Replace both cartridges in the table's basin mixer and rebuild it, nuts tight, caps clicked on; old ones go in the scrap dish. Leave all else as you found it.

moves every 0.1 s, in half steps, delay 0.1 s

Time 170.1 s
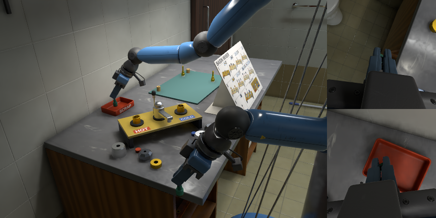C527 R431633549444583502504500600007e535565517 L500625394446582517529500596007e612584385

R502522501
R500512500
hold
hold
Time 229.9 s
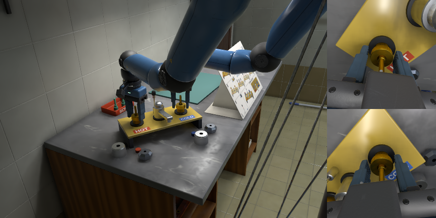C527 R510630512500600500600500504047e577567469 L464630492500600500592500462047e505562423

R500500500500396500500 L500498500500394500500
R500498500500396500500 L500498500500394500500
R500498500502396499500 L499500498500394500500
R500500500501396502500 L500500500500394500500
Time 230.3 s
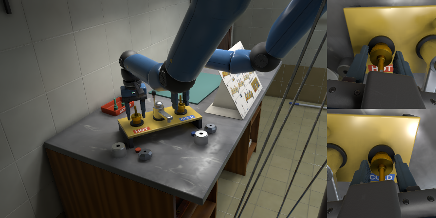C527 R510630512500600500567500574047e577567469 L464630492500600500592500540047e505562423

R500500500500396500500 L500498500500394500500
R502500499500396500500 L500498500500394500500
R501500497500394500500 L502500499500394500500
R500500500500394500500 L502500499500394500500
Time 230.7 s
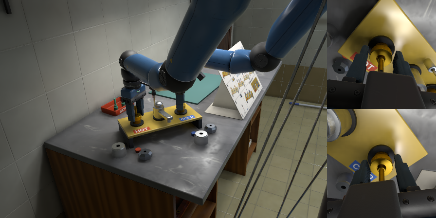C527 R510630512500600500505500600047e577567469 L464630492500600500544500590047e505562424

R500498500500396500500 L500500500500394500500
R500498500500396500500 L500498500500394500500
R500500500501396502500 L500498500500394500500
R500500500501396502500 L500500500500402500500
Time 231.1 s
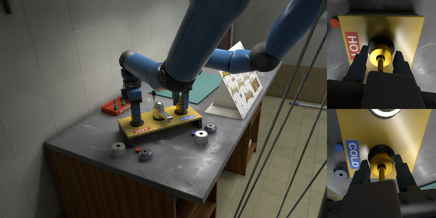C527 R510630512500600499432501573047e577567470 L464630492500600500466500594047e505561424

R502500499500396500500 L500500500501438502500
R500498500502396499500
R500498500500396500500 L501500497500498500500
R500500500500396500500
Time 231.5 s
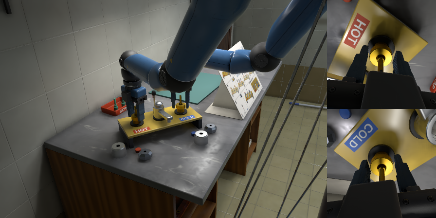C527 R510630512500600500400500504047e577567469 L464630492500600500427500568047e505562424

R500500500500396500500
R500500500500402500500
R500498500501440502500
R502498499501480502500
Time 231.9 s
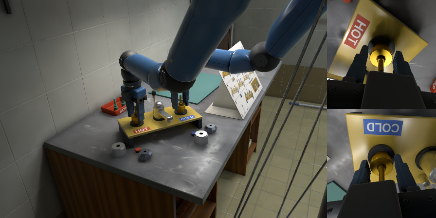C527 R510630512500600500426500433047e577567470 L464630492500600500427500569047e505562423

hold
hold
R500500500500500500460 L500500500500500500460
R500500500500500500460 L500500500500500500460
R500500500500500500460 L500498500500500500460
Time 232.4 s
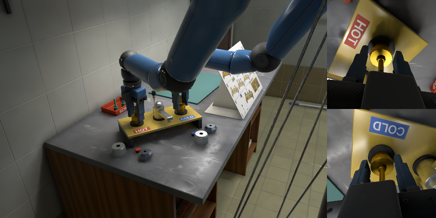C527 R510630512500600500432500427047e577567469 L464630492500600500427500569047e505562423

hold
R500498500500500500460
R500498500500500500490 L500500500500500500490
R500498500500508500490 L500500500500506500490
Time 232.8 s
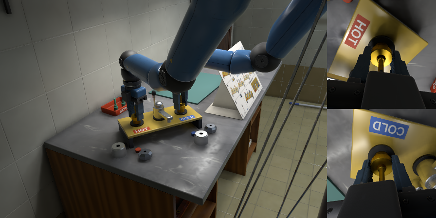C527 R510630512500600500432500426038e577567469 L464630492500600500427500569038e505562424

R500498500500544500490 L500500500500542500490
R500498500500582500500 L500500500500582500500
R500498500500600500500 L500500500500600500500
R500498500500604500500 L500500500500602500500
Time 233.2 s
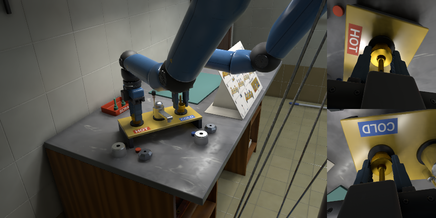C527 R510630512500600500405500470038e577567469 L464630492500600500470500595038e505562424

R500498500500604500500 L500500500500602500500
R500498500498606501500 L500500500500604500500
R500498500498606501500 L500500500500604500500
R500498500498604501500 L500500500500602500500
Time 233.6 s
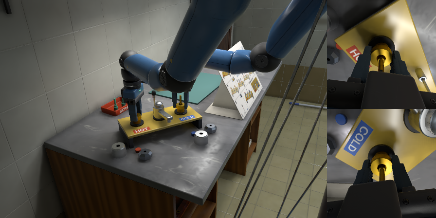C527 R510630512500600500412500547038e577567469 L464630492500600500546500589038e505562423

R500498500498604501500 L500500500500602500500
R500498500498604501500 L500500500499602498500
R500498500498604501500 L500500500499604498500
R500498500498604501500 L500500500500604500500
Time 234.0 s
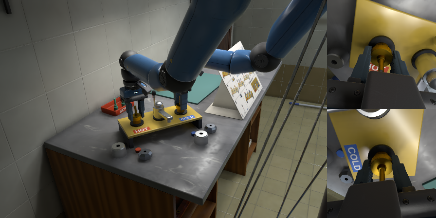C527 R510630512500600500461500592038e577567469 L464630492500600500591500541038e505562423

R500498500498604501500 L500500500500602500500
R500498500498604501500 L500500500500602500500
R500498500498604501500 L500500500500602500500
R500498500498606501500 L500500500499604498500
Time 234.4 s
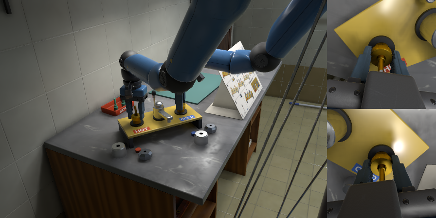C527 R510630512500600500538500593038e577567469 L464630492500600500594500465038e505562423

R500498500498606501500 L500500500499604498500
R500498500501604502500 L500500500500596500500
R500498500501604502500 L500500500500558500500
R500498500501604502500 L500500500498520501500
